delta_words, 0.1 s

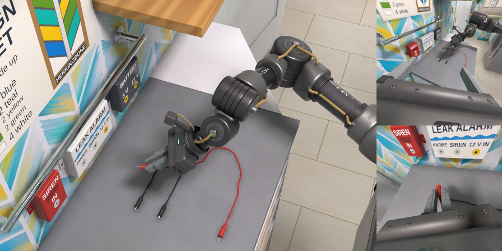R -107 1027 750, -79 61 -3, -3 1 100, 11. L -133 864 369, -6 30 95, 98 20 0, 110. Camera 2020, -1 76 65, 100 2 0

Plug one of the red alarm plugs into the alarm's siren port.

R left 22 away 15 cw 10 close 11 L right 0
